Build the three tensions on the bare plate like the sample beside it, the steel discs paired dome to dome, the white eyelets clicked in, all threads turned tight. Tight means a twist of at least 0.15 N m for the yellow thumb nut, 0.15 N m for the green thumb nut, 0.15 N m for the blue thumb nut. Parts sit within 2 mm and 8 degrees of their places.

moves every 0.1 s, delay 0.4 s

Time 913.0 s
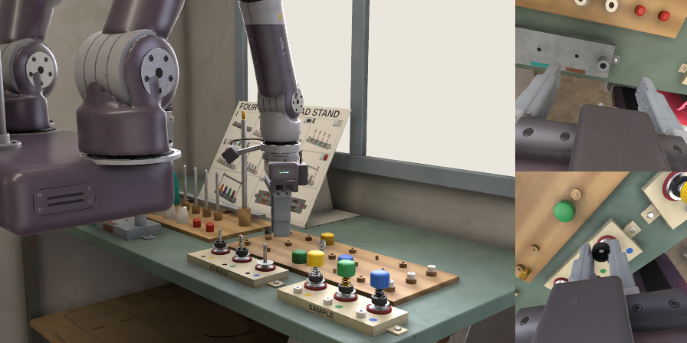C510 R510572533501600501510501401021e493453508 L443547612500600501565500424094e420437572

hold
hold
R500502498
R501504498
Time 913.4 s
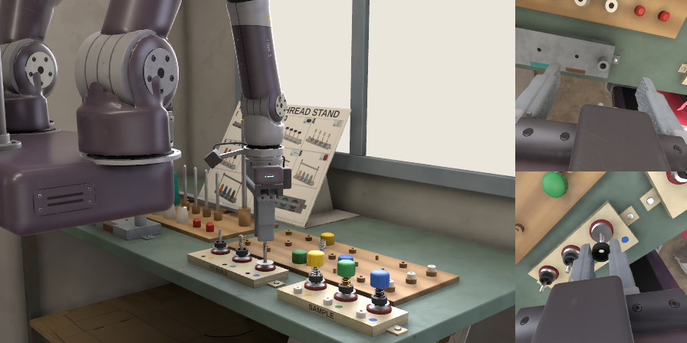C510 R505574532500600500518500402021e490452509 L443547612500600501565500424094e420437572

R501504499
R501504499
hold
hold
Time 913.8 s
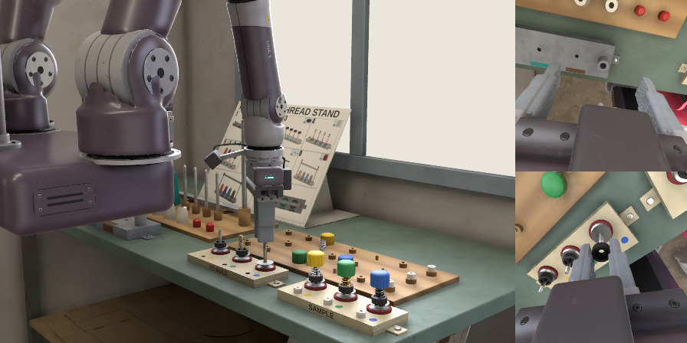C510 R505574532500600500518500402021e490452509 L443547612500600501565500424094e420437572

R499499499
hold
hold
hold
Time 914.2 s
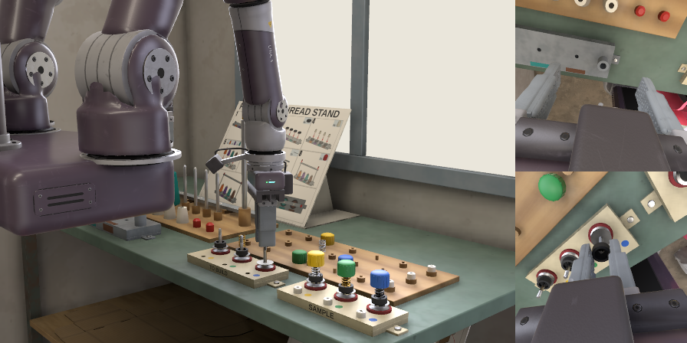C510 R505576532500600501518500402021e491454510 L443547612500600501565500424094e420437572

R500506499
R500513499
R500517499
R500516499
R500510499
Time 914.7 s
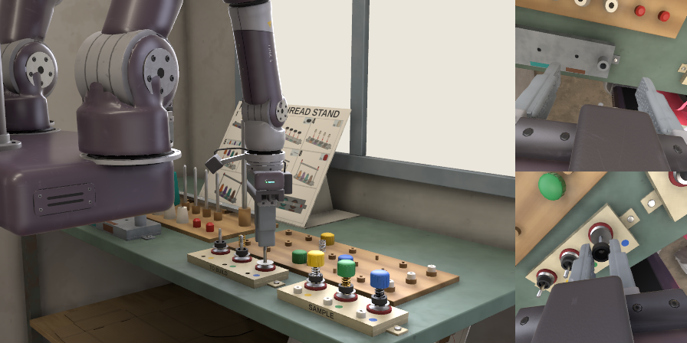C510 R505576532500600501518501402021e491454510 L443547612500600501565500424094e420437572

R500504499500500500513
hold
hold
hold
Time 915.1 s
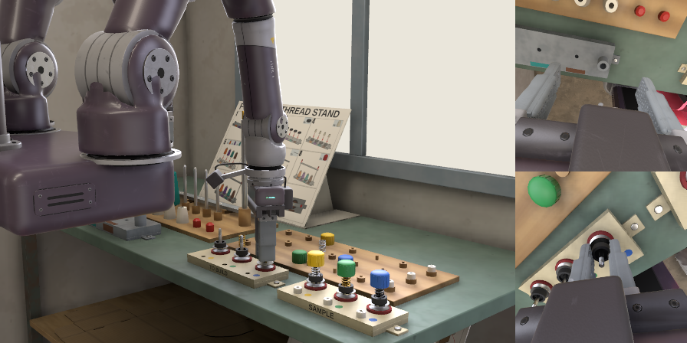C510 R505583532500600500518500402021e493459513 L443547612500600501565500424094e420437572

R500498499
R499494499
R499488500
R498478504500499500500
R496471511500498500495
R492480526500494500500
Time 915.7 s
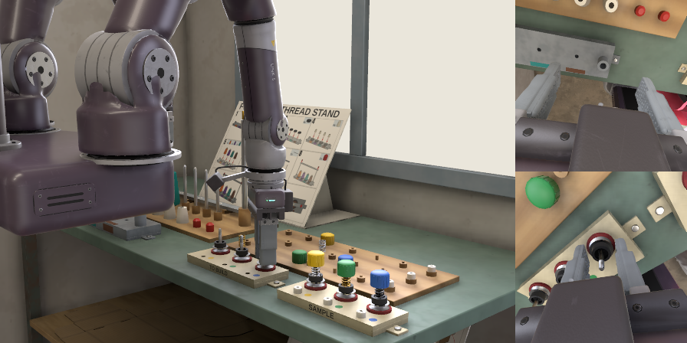C510 R505584532500600500518500402034e493460513 L443547612500600501565500424094e420437572

R488492539500489500500
R487500546500486500500
R487503547500486501500
R486504546500486501500
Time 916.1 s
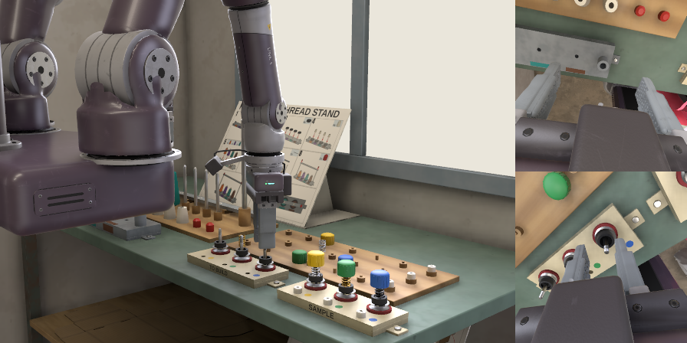C510 R505575534500600501519500402029e490454511 L443547612500600501565500424094e420437572

R486504545501486500500
R488507541501486500500
R490511533501486501500
R494513520501486501500
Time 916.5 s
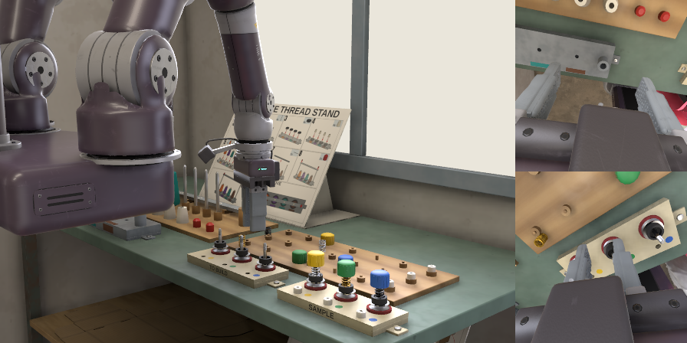C510 R500574553500600499537499407029e484458519 L443547613500600501565500424094e420437572

R497512508501487500500
R500507501501492500500
hold
hold
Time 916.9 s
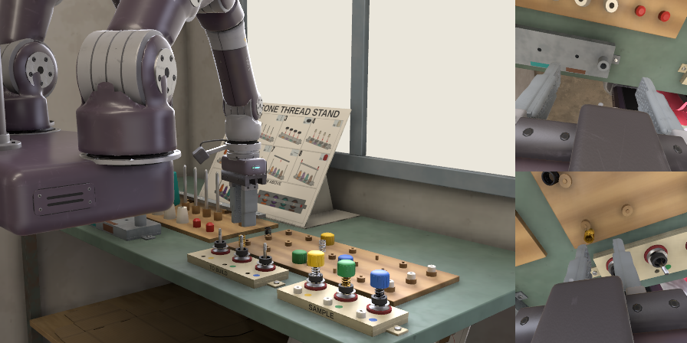C510 R495576569501600499553499415029e480467528 L443547612500600501565500424094e420437572

hold
R500505499
R500510499501500500500
R500511498
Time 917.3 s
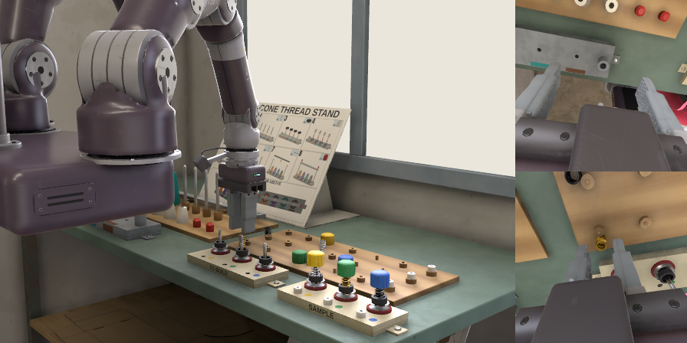C510 R494581573500600500565500424029e480470529 L443547612500600501565500424094e420437572

R500509498
R499505499
R499501499
hold
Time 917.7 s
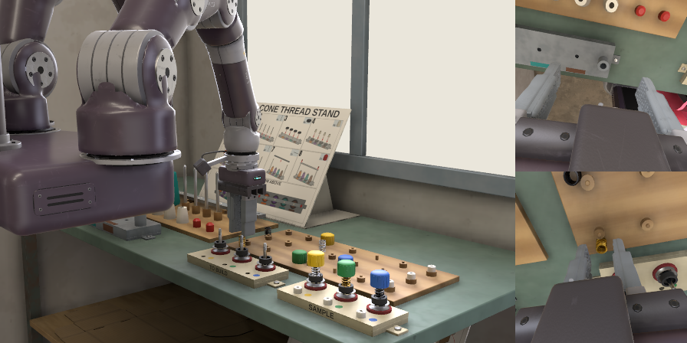C510 R494582573500600500565500424029e481472530 L443547612500600501565500424094e420437572

R500499499500500500479
hold
hold
hold
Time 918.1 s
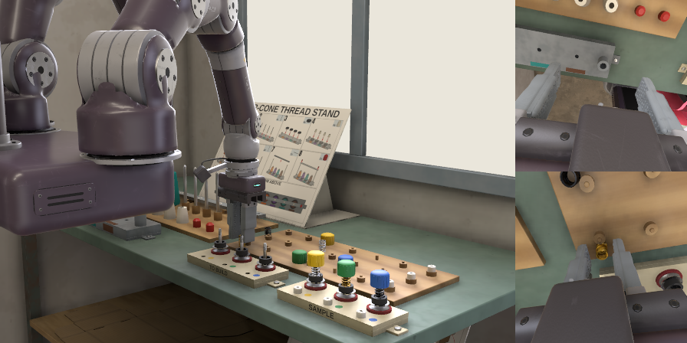C510 R494586573500600500565500424029e481474531 L443547612500600501565500424094e420437572

R500498498
R500493498
R500486497
R500477487
R501472474
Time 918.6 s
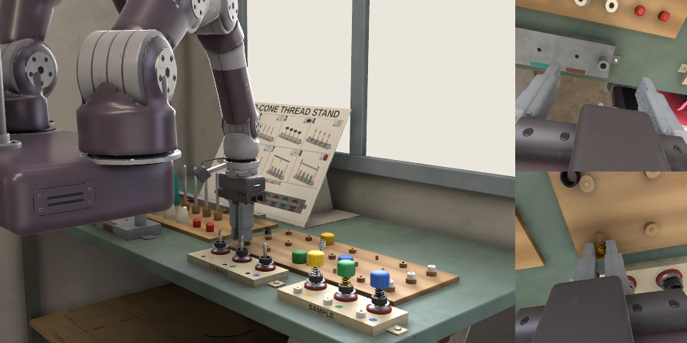C510 R494586573500600500565500424013e481474531 L443547612500600501565500424094e420437572

R501474461
R501479453
R501483451
R501488455
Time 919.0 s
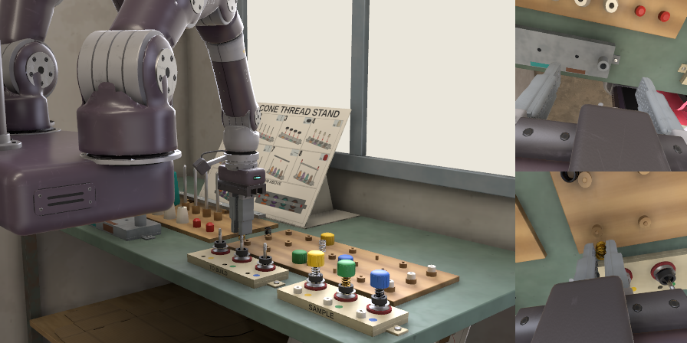C510 R494580571500600501565500424013e480469528 L443547613500600500565500424094e420437572

R501496469
R500503483
R500504492
hold
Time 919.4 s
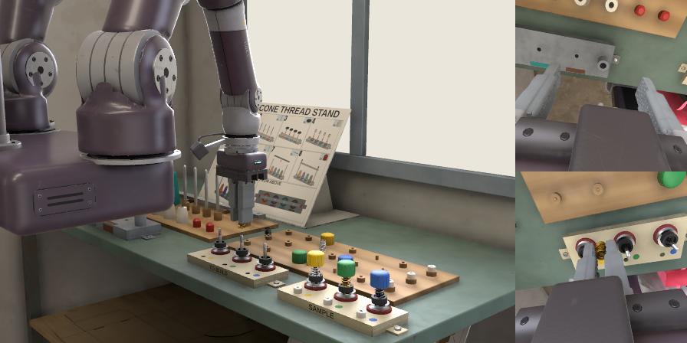C510 R494571553500600501565501424013e481455517 L443547612500600500565500424094e420437572

hold
hold
R500503500
R500507501
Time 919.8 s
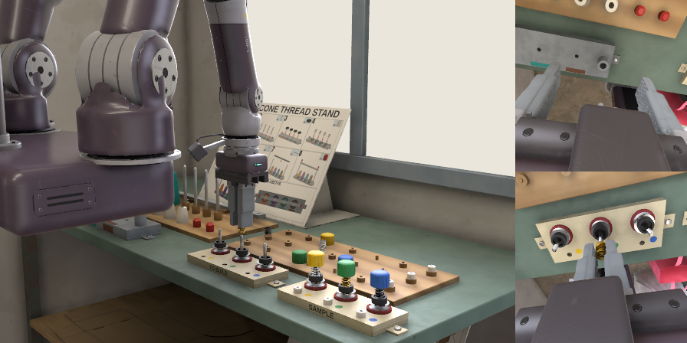C510 R495571544500600500565500424013e482452514 L443547612500600501565500424094e420437572

R500513501
R500516500
R500514499
R500509498
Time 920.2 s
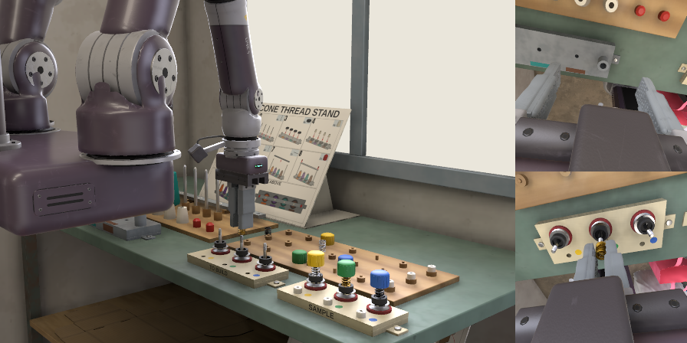C510 R495572545500600500565500424013e482453514 L443547612500600501565500424094e420437572

R500506498
R499504499
R499502499
R500500499
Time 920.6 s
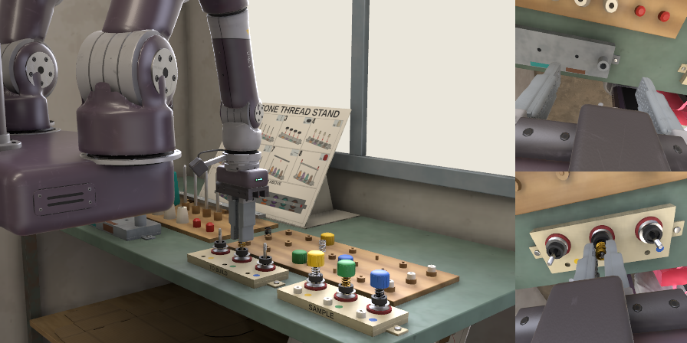C510 R495578545500600500565500424013e483457517 L443547612500600501565500424094e420437572

hold
hold
R500500499
R500500499500500500513
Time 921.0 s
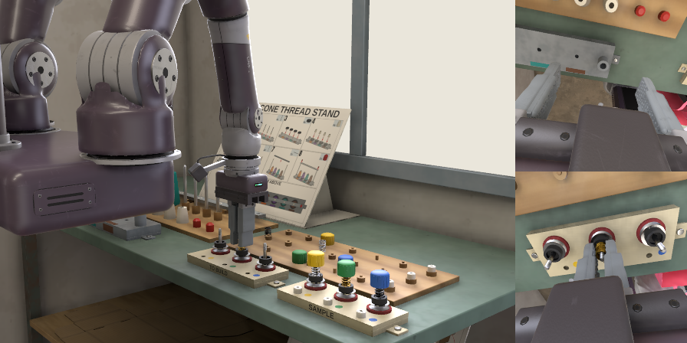C510 R495580545500600500565500424013e483459518 L443547612500600501565500424094e420437572

hold
hold
hold
R500498499
R500493499
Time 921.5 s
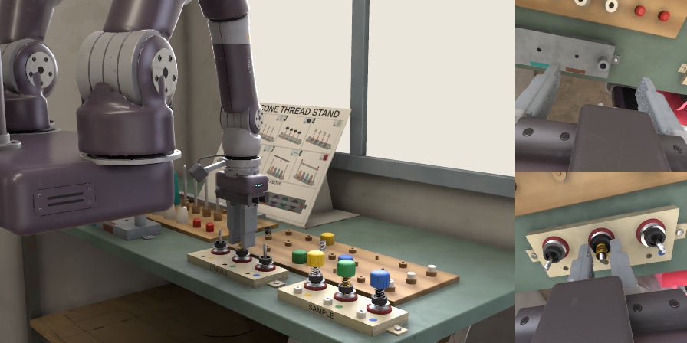C510 R495580545500600500565500424026e483459518 L443547612500600501565500424094e420437572

R503487501500500500503
R516486506
R530488513
R541494518
R547499521
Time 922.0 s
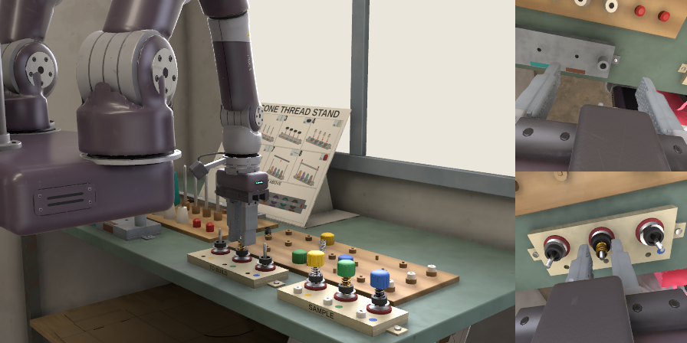C510 R495578545500600500565500424026e483458518 L443547612500600501565500424094e420437572

R549501522
R548502521
R545505520501500499500
R539509517
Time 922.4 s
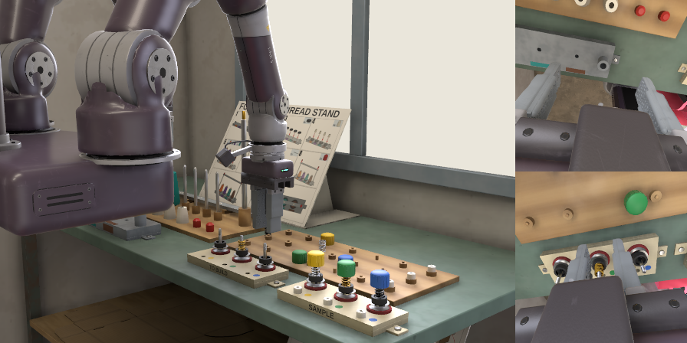C510 R509575551499600500565500424029e489458517 L443547612500600501565500424094e420437572

R525512511
R511512505
R502507501
hold
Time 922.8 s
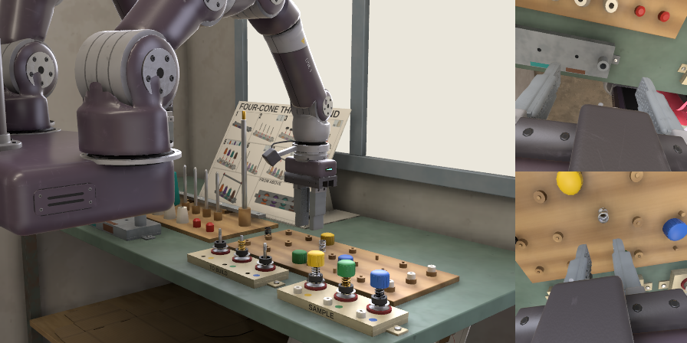C510 R529576561499600500565500424029e499468520 L443547612500600501565500424094e420437572

R499500499
hold
hold
hold
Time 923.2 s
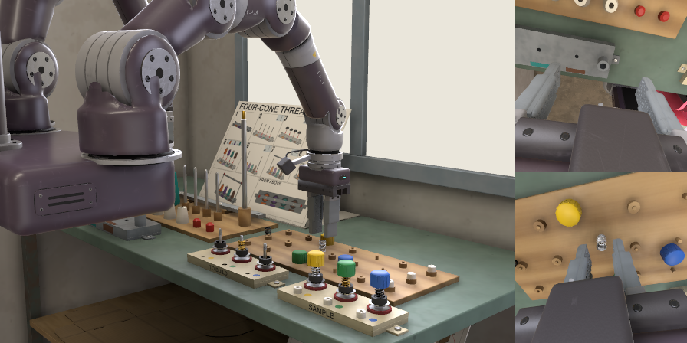C510 R534580563500600500565500424029e503476521 L443547612500600501565500424094e420437572

R500504498
R500509498
R500511499
R500509499
R499505499
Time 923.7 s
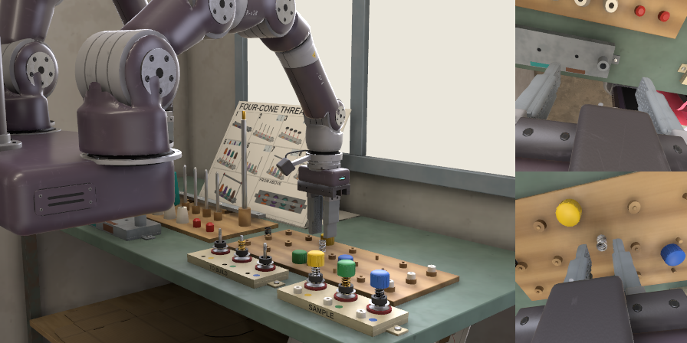C510 R534581563500600500565500424029e503476522 L443547612500600501565500424094e420437572

R499501499
hold
R500499499500500500479
hold
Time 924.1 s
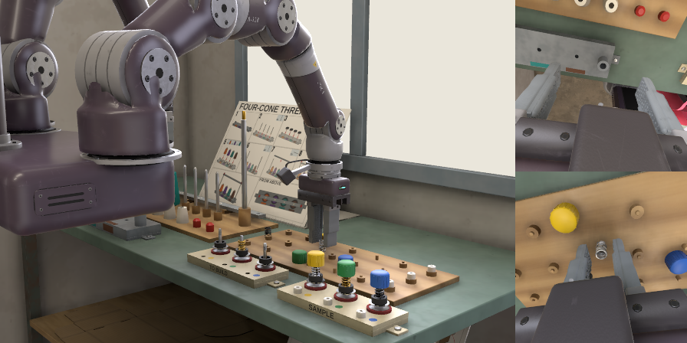C510 R534585563500600500565500424029e504479522 L443547612500600501565500424094e420437572

hold
hold
R499498499
R499493499
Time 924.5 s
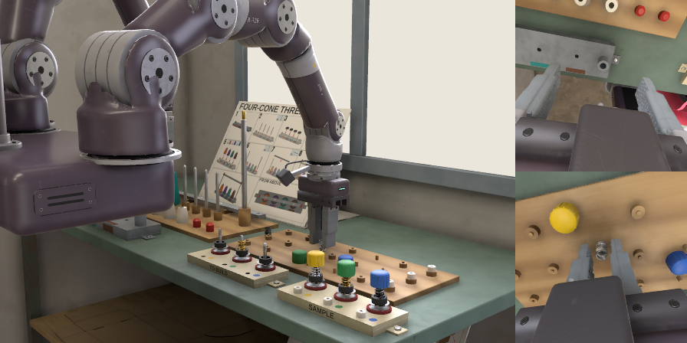C510 R534586563500600500565500424013e504480522 L443547612500600501565500424094e420437572

R498486499
R488479497
R476476495
R463479494
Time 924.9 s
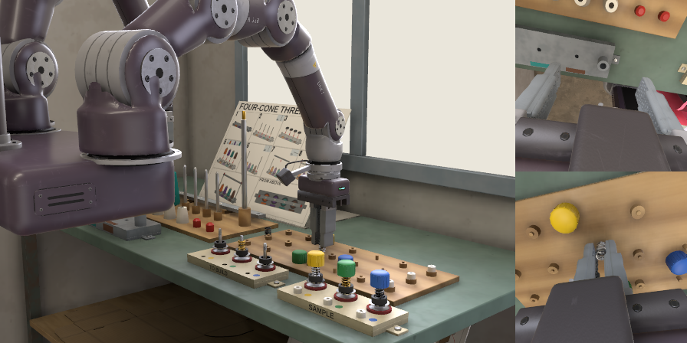C510 R534585563500600500565500424013e504479522 L443547612500600501565500424094e420437572

R453485494
R448489493
R448490493
R448490493
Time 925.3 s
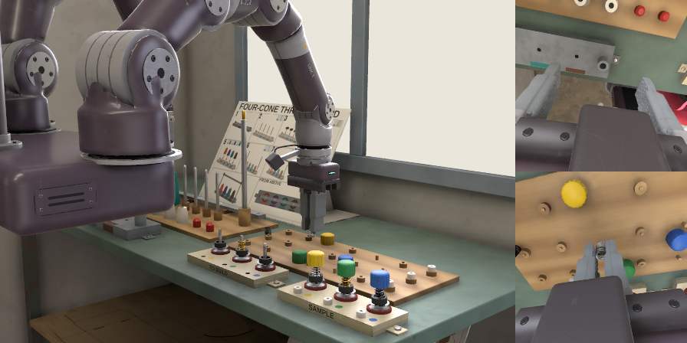C510 R527577562501600501565500424013e500471521 L443547612500600501565500424094e420437572

R449490493
R452491492
R458494493
R471501495
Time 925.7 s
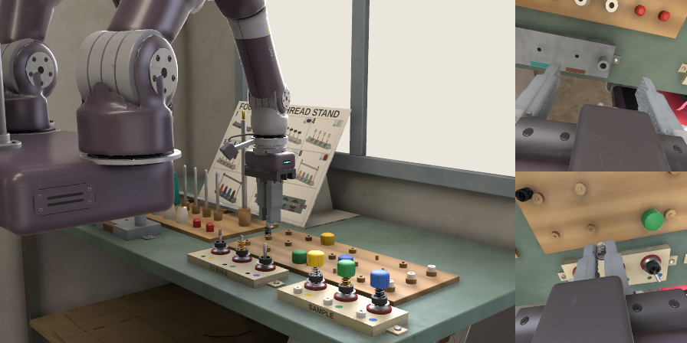C510 R505572560501600500565500424013e488461520 L443547612500600500565500424094e420437572

R485506498
R495506498
hold
hold
